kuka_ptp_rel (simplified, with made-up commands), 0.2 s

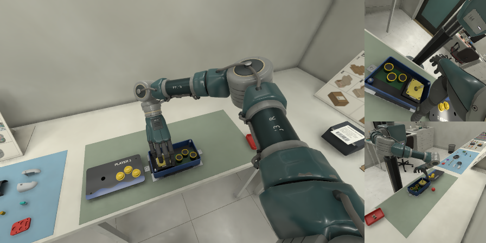R joints 95 25 -113 77 -51 98 48, 473 -87 109, -6 0 -100, -100 1 6, 96, tips 14 -33 111, 21 127 109, 5 122 114, -13 101 116, -27 80 106. Torso joints 687. Base. Head -20 46. Camera 130 -30 608, 65 -24 -72, -34 -94 0

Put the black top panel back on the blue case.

SET_thumb({thumb_x 1.0, thumb_y -0.4, thumb_z -0.5})
SET_middle({middle_x -0.1, middle_y 4.1, middle_z -2.1})
SET_ring({ring_x 1.1, ring_y 3.9, ring_z -2.2})
SET_little({little_x -1.9, little_y 12.0, little_z -8.6})
